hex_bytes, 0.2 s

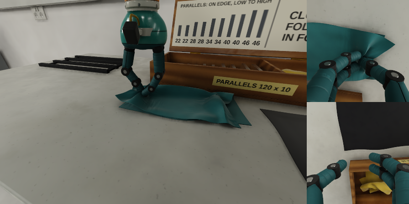R 435 0 139, -3 100 1, -93 -3 38, 39, tips 0 -29 145, 12 28 146, -12 28 146. L -19 120 276, 0 100 1, -98 0 22, 0, tips 0 11 146, 12 -2 147, -12 -3 147. Base. Head 22 30. Camera 155, 0 50 87, 100 0 0

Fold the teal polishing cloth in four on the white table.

800800800800800800B058008008008008008008008008008047A876A7B480680FFEF800800800800800800800800800800800800800800
